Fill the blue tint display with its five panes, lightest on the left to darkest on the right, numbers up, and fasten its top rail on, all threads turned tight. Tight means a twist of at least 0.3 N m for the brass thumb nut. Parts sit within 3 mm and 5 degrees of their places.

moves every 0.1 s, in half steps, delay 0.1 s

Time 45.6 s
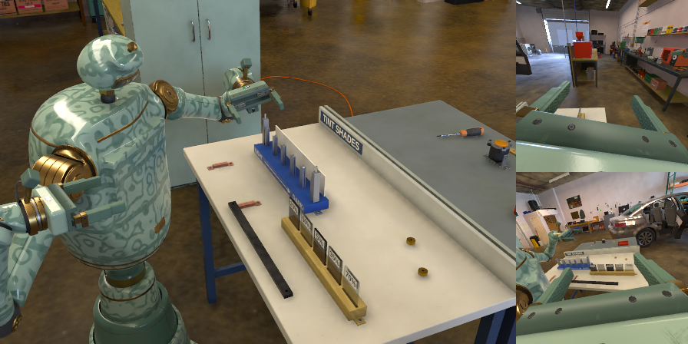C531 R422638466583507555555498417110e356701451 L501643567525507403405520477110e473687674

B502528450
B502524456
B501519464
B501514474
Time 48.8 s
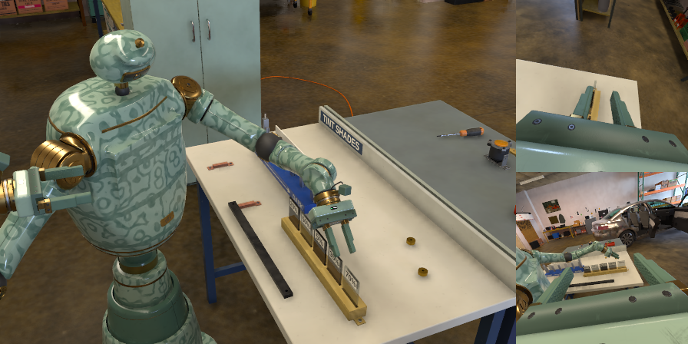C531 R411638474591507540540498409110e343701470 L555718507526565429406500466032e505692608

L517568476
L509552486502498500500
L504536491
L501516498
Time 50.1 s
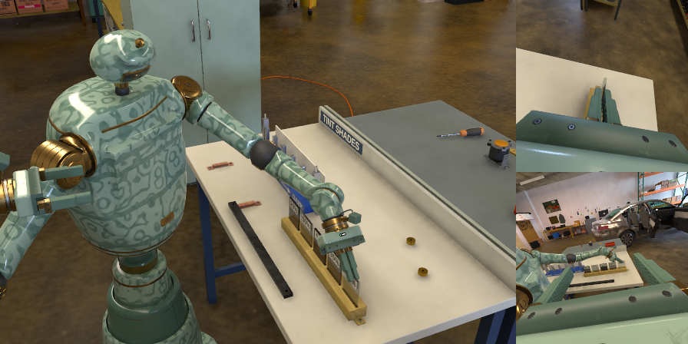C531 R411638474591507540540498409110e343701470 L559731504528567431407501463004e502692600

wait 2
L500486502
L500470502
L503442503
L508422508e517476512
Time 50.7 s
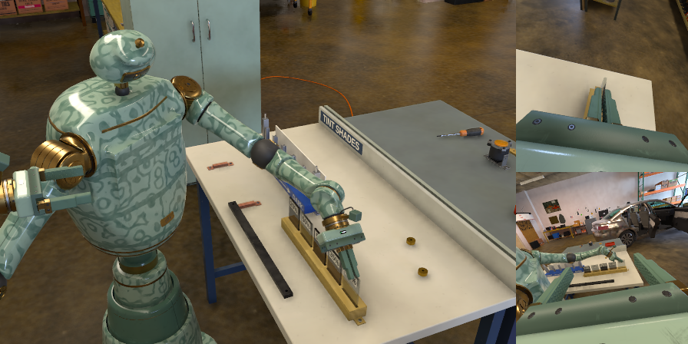C531 R411638474591507540540498409110e343701470 L559727504527567431407500463004e503690601

L528418531
L543422552
L538436577
L520452594
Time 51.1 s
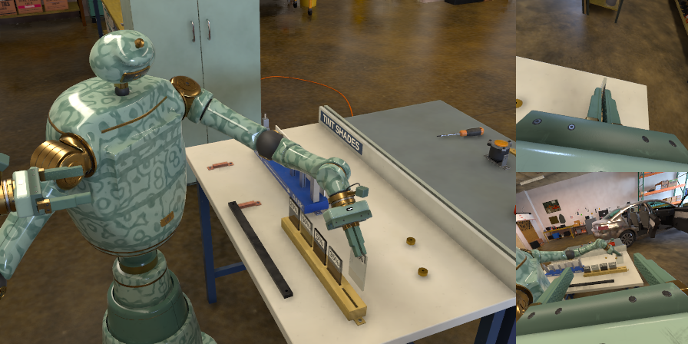C531 R411638474591507540540498409110e343701470 L565710511528567431407501463004e509684610

L495470602
L477480606
L468488608
L465490607
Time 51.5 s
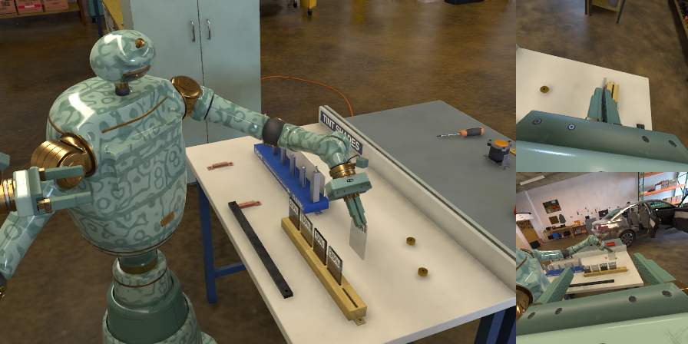C531 R411638474591507540541498409110e343701470 L565704530528567431407501463004e511685627

L465492605
L465492605e471502603
L465492607
L463492607
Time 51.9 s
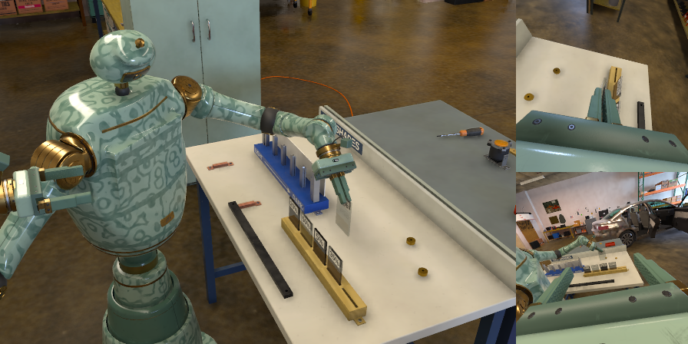C531 R411638474591507540541498409110e343701470 L558702553528567431407501463004e506686650

L465492607
L465492607
L465492607
L465492607
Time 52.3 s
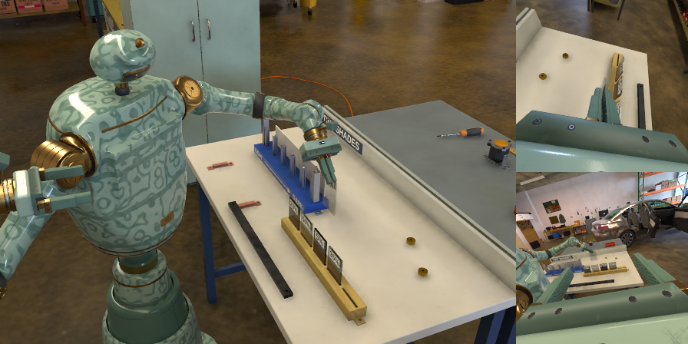C531 R411638474591507540541498409110e343701470 L549700578528567431407501463004e493677678

L466492600499502502500
Re500500500 L465492588499504502500e443328565
L465492586500504502500e443318536
L469490597e432364524
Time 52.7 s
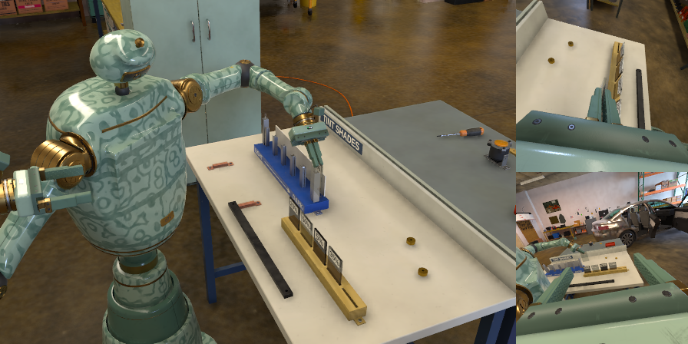C531 R411638474591507540540498409110e343701470 L542698599527567431407500465004e481645692

L469490606e420418527
L468490610e416456528
L466490611e416474526
L467490606
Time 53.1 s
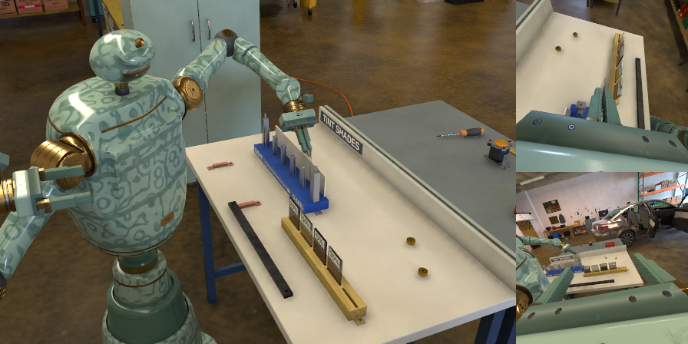C531 R411638474591507540541498409110e343701470 L535696621527567431407500464004e463632698

L467490604
L467492604
L467492606
L467490606
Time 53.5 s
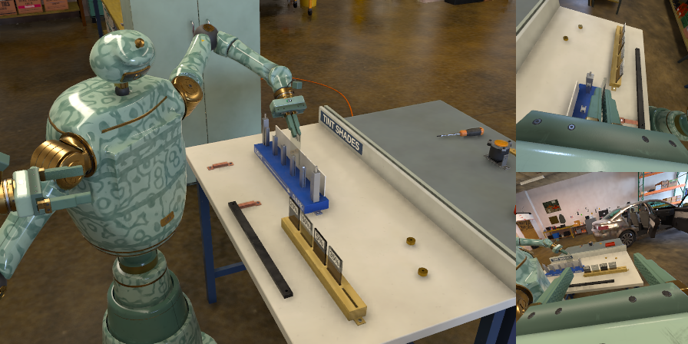C531 R411638474591507540541498409110e343701470 L528694643528567431407501463004e447630701

L467490606
L467492606
L468492608500500502500
L467492606
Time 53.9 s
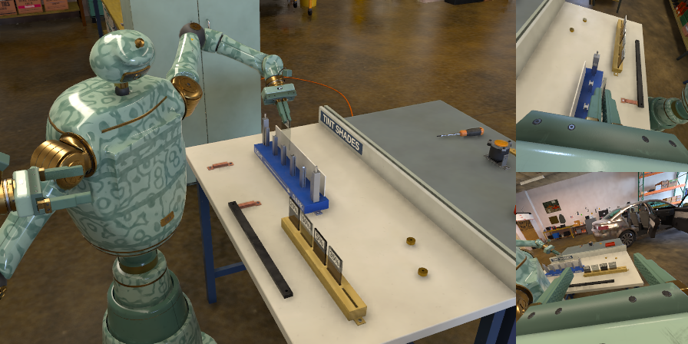C531 R411638474591507540541498409110e343701470 L521691666528566431407501463004e438629701

L467492606
L468492608500502502500
L468492608
L469494606
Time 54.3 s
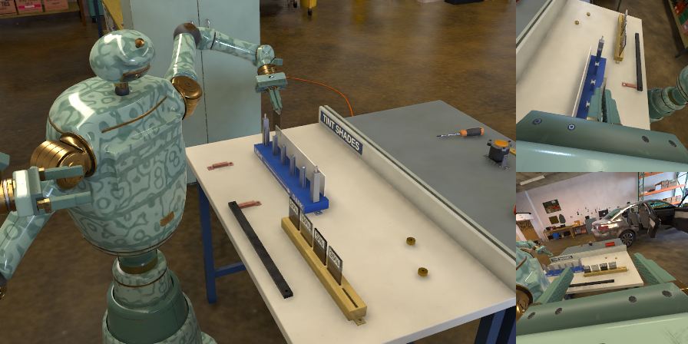C531 R411638474591507540541498409110e343701470 L514690686528566430407500464004e436630701

L477510596
L490532580500500502500
L502540555
L509536529
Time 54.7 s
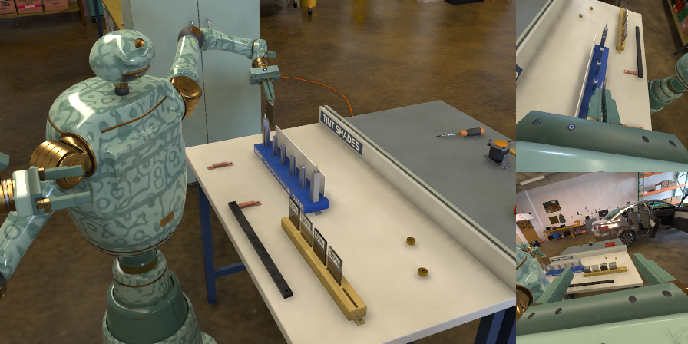C531 R411638474591507540541498409110e343701470 L509693707527566430407500464004e442635703

L509524510
hold
L500502500
hold
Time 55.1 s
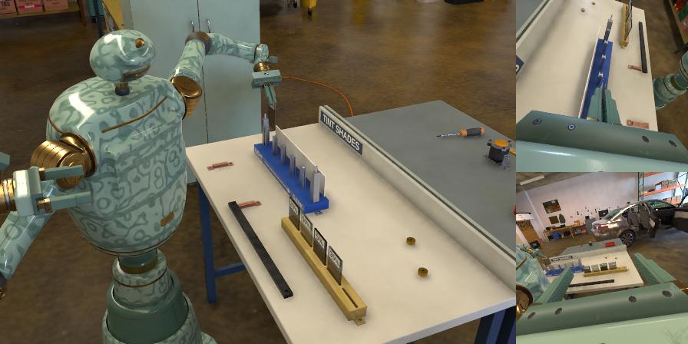C531 R411638474591507540540498409110e343701470 L511697710527567430407500464004e445637703

hold
L500500500
L500502500
L499506502
L497510503500498500500
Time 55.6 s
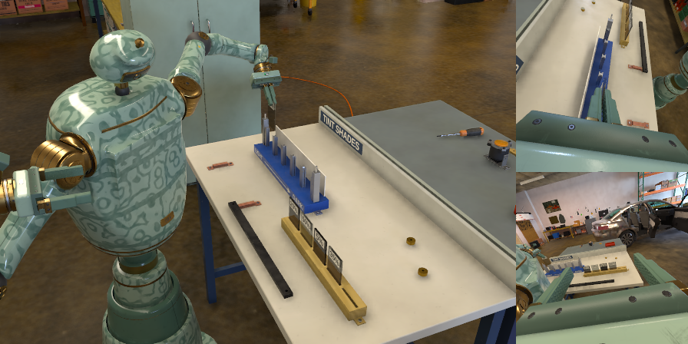C531 R411638474591507540540498409110e343701470 L511698710527567431407500464004e445638703

L496512501502498500500
L496510501
L498508500
L500510500
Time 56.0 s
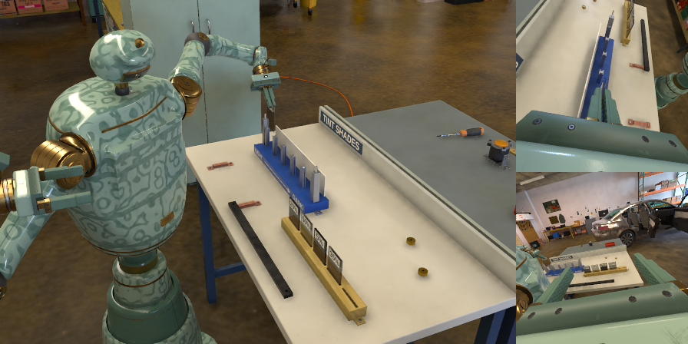C531 R411638474591507540540498409110e343701470 L510700710528567431407500463004e444638703

L500512502
L499510502
L500510500
L500510498
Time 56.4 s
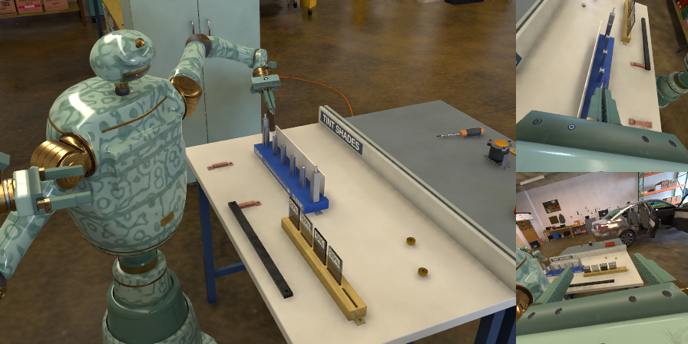C531 R411638474591507540540498409110e343701470 L510702710528567431407500463004e445640704

L500510500
L500508500
L500506500
hold
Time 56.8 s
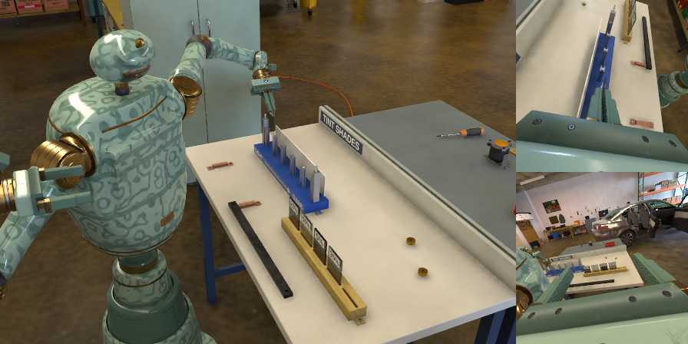C531 R411638474591507540540498409110e343701470 L510704710527567431407500463004e445641704

hold
L500500500
L498510500
L498520500
L500538500
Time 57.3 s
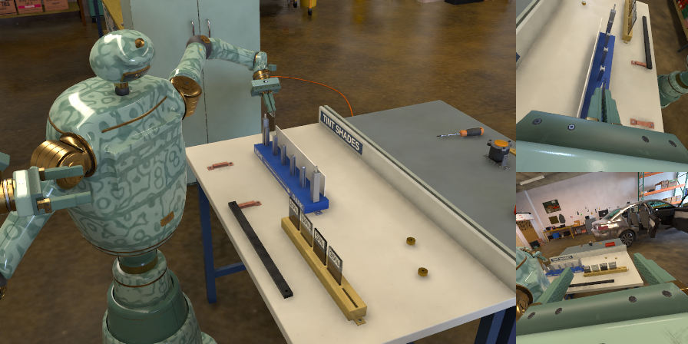C531 R411638474591507540540498409110e343701470 L510705710527567431407500463004e445641704

L500552500500500500500
L500558500
L500558500
L500544500
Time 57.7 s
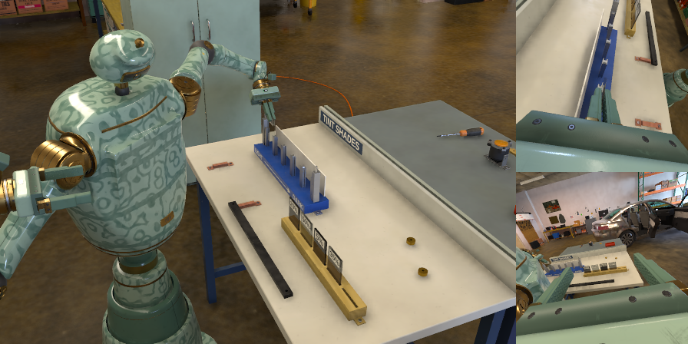C531 R411638474591507540541498409110e343701470 L510717710528567431407500462004e448648704

L500530500
L500514500
hold
hold
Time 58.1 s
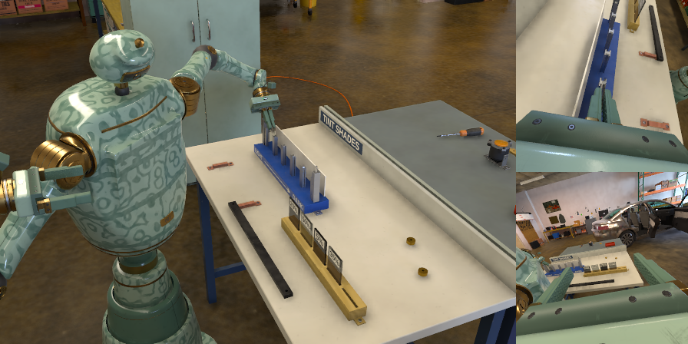C531 R411638474591507540540498409110e343701470 L510723710528567432407501462004e449650704

L500500500500500500528
hold
hold
hold
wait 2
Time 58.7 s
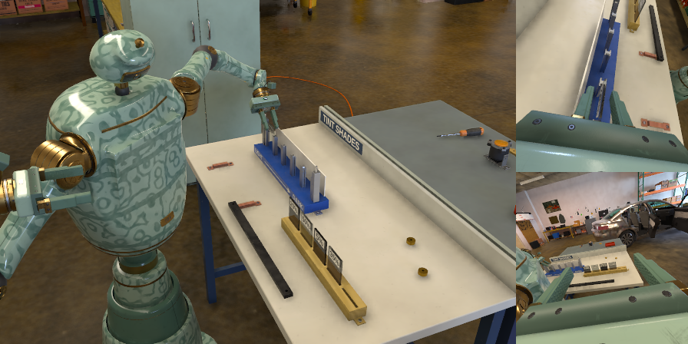C531 R411638474591507540540498409110e343701470 L510723710528567432407501462032e450650704

L500498500
hold
hold
hold
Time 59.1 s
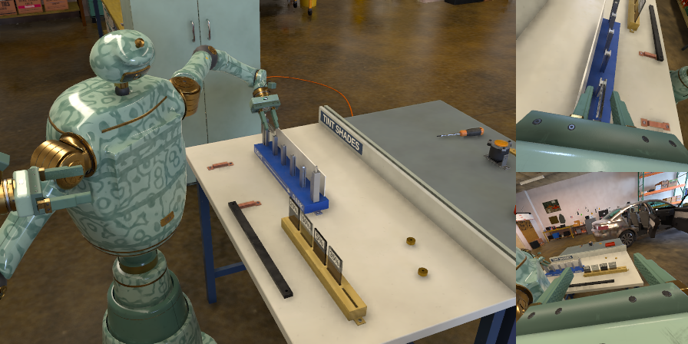C531 R411638474591507540540498409110e343701470 L510723710528567432407500462032e450650704

hold
hold
L500488500
L500472500
L502448491
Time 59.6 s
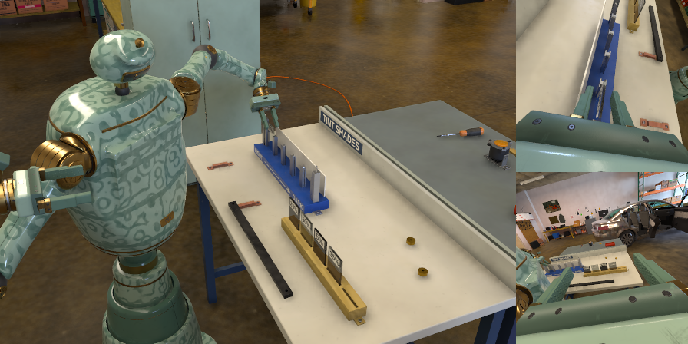C531 R411638474591507540540498409110e343701470 L510720710528567432407501462032e449648704

L503432477
L507446443e459464499
L514474410
L518494393498502499500
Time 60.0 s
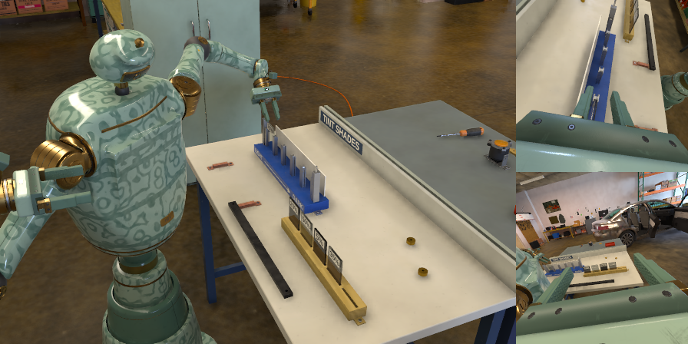C531 R411638474591507540540498409110e343701470 L512710699528567432407501462032e441641704

L518502391
L518504391496500499500
L516504390
L516504392498500499500
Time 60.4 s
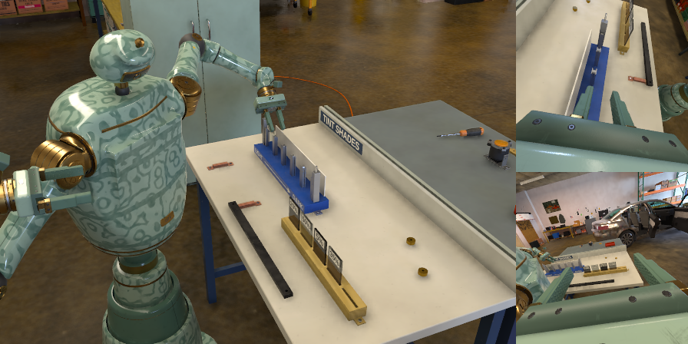C531 R411638474591507540540498409110e343701470 L516710676528566430407500463032e439639704

L517504389498500499500
L518504391
L517504389498500499500
L517504389498500499500
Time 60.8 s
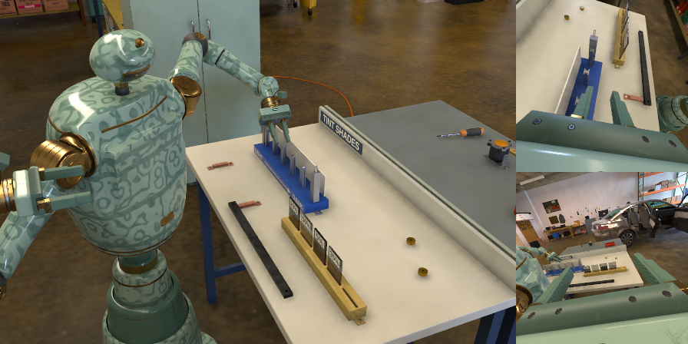C531 R411638474591507540540498409110e343701470 L519711655528565430407500463032e442638704

L516504392498500499500
L516504392
L518504393498500499500
L518504393496500499500
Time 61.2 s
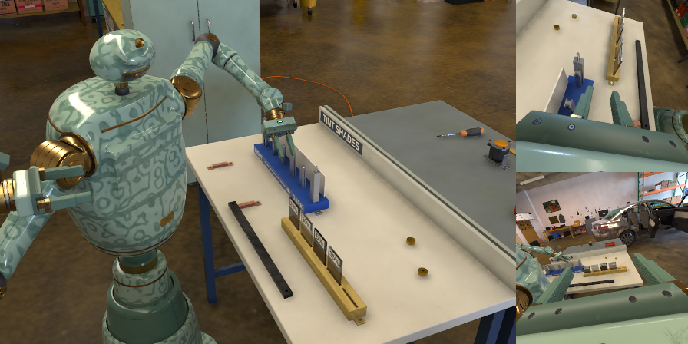C531 R411638474591507540540498409110e343701470 L524712629529564429407501463032e457639702

L518506393
L516506400
L515506406
L515504412e569524470
